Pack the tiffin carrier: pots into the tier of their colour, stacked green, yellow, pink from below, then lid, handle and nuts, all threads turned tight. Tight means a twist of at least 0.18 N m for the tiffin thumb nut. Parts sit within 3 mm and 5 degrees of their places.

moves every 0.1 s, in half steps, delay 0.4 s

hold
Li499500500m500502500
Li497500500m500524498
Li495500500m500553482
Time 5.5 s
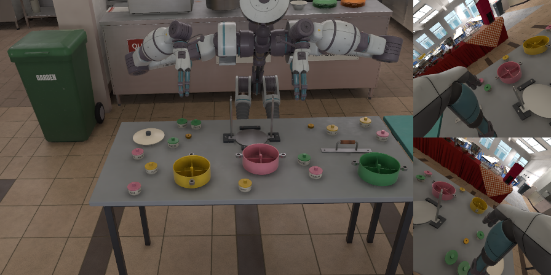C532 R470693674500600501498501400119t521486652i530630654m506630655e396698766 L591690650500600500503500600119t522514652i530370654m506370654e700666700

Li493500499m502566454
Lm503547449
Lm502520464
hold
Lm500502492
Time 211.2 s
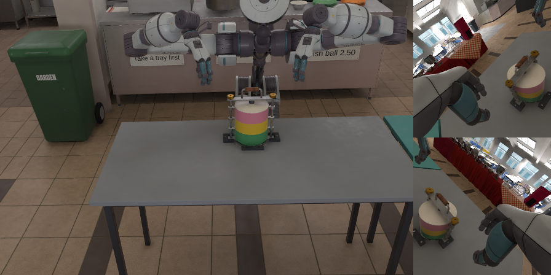C532 R490675655499600501534501406056t521520653i534596654m509596655e402667748 L595675654500600500535500594035t522470654i534415655m509415655e709650715

done
